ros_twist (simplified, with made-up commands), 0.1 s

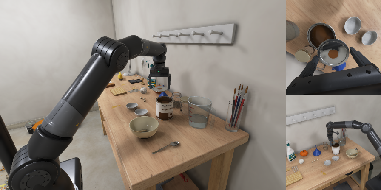R 660 308 178, 0 0 -100, -83 56 0, 102. Camera 234 -450 472, 35 86 -37, 92 -40 -6

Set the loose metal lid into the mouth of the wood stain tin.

twist: {linear: {x: 0.005, y: -0.145, z: -0.040}, angular: {x: 0.00, y: 0.00, z: 0.00}}
gripper: {position: 0.092}
